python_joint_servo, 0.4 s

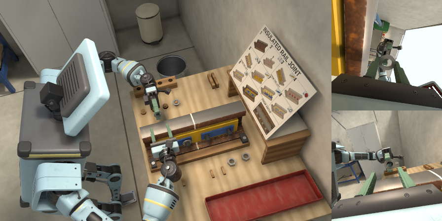R joints 84 50 -62 111 -30 37 -76, 466 -52 265, 0 100 1, 100 0 0, 60. L joints 89 49 -69 110 -25 32 11, 473 35 261, 2 -100 0, 1 0 100, 40. Torso joints 409. Base. Camera 455 -765 1316, 4 61 -79, 97 -22 -12
right.servo_j([1.460, 0.879, -1.083, 1.941, -0.515, 0.640, -1.323])
right.gripper.move(0.060)
left.servo_j([1.556, 0.858, -1.213, 1.926, -0.434, 0.561, 0.184])
left.gripper.move(0.040)
torso.move(0.409)
base.move(0.000, 0.000, 0.000)

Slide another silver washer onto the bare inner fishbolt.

right.servo_j([1.460, 0.876, -1.083, 1.934, -0.514, 0.643, -1.324])
left.servo_j([1.557, 0.855, -1.213, 1.920, -0.434, 0.566, 0.185])
left.gripper.move(0.029)
base.move(0.053, 0.001, -0.002)
